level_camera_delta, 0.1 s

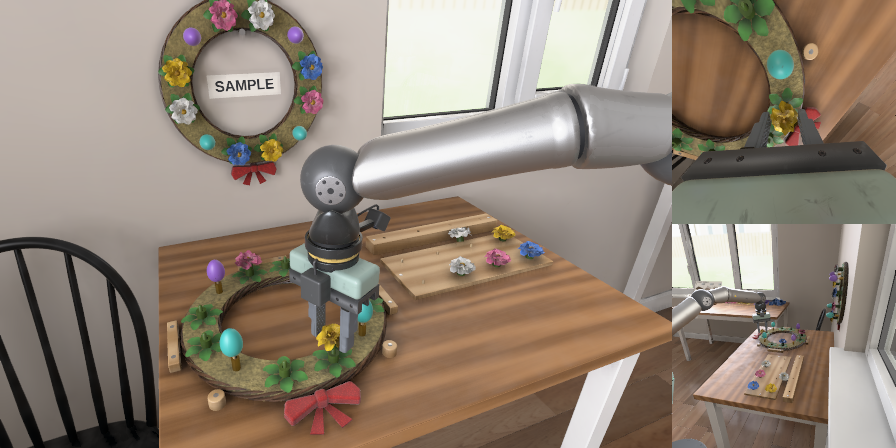R -6 386 436, -2 100 -1, 78 1 -62, 39. Base. Camera 454, 0 45 89, 100 0 0

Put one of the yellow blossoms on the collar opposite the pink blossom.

R500508500500500500499 B500500500
